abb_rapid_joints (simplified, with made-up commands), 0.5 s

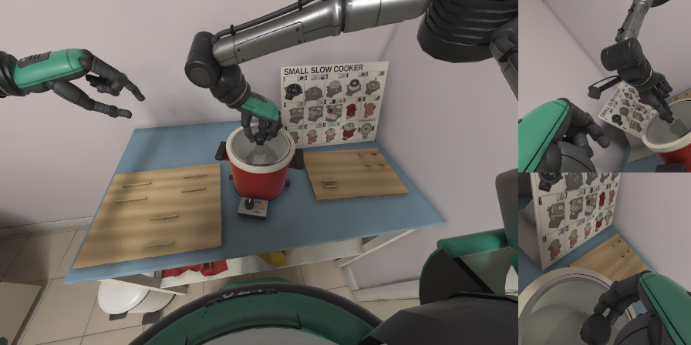R joints 119 14 -115 94 96 -103 149, 460 -76 211, -1 0 -100, 22 -98 0, 31, tips 14 24 124, 25 71 126, 5 68 125, -10 41 56, -22 42 51. L joints 31 45 2 108 107 -77 -39, 458 188 325, 21 -55 -81, -27 76 -59, 17, tips 15 -25 124, 15 -69 125, 7 -44 74, -10 -40 66, -22 -39 59. Torso joints 314. Base. Head -9 48. Camera 102 -13 513, 61 -10 -79, -16 -99 1
T_ROB_R: MoveAbsJ [119.1,13.6,-115.5,93.9,96.2,-103.1,148.8], v10, fine, tool0;
T_ROB_R: g_MoveTo 30.6;
T_ROB_R: Set_thumb [14.2,23.8,124.3];
T_ROB_R: Set_index [25.1,70.9,125.9];
T_ROB_R: Set_middle [5.4,67.9,125.1];
T_ROB_R: Set_ring [-9.8,40.9,56.4];
T_ROB_R: Set_little [-21.7,41.8,50.9];
T_ROB_L: MoveAbsJ [31.5,44.5,1.8,108.4,106.9,-77.2,-39.3], v10, fine, tool0;
T_ROB_L: g_MoveTo 16.9;
T_ROB_L: Set_thumb [15.2,-24.7,124.2];
T_ROB_L: Set_index [15.2,-69.4,125.5];
T_ROB_L: Set_middle [6.5,-43.7,74.4];
T_ROB_L: Set_ring [-9.9,-40.0,65.9];
T_ROB_L: Set_little [-21.6,-39.2,59.1];
Set_torso [313.7];
Set_base [0.0,0.0,0.0];
Set_head [-9.0,48.5];

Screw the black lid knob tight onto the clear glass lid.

T_ROB_R: MoveAbsJ [124.5,27.9,-117.6,115.2,75.6,-82.2,114.7], v200, fine, tool0;
T_ROB_R: g_MoveTo 44.0;
T_ROB_R: Set_thumb [14.3,17.7,124.2];
T_ROB_R: Set_index [23.8,76.7,125.9];
T_ROB_R: Set_middle [6.2,77.7,124.3];
T_ROB_R: Set_ring [-9.8,40.9,61.3];
T_ROB_R: Set_little [-20.7,39.8,55.9];
T_ROB_L: MoveAbsJ [31.4,44.5,1.8,108.4,106.9,-77.2,-39.4], v10, fine, tool0;
T_ROB_L: g_MoveTo 16.5;
T_ROB_L: Set_index [15.1,-69.2,125.4];
T_ROB_L: Set_middle [6.5,-43.9,74.6];
T_ROB_L: Set_ring [-10.0,-39.9,65.9];
T_ROB_L: Set_little [-21.4,-39.2,59.1];
Set_base [0.1,0.1,0.0];
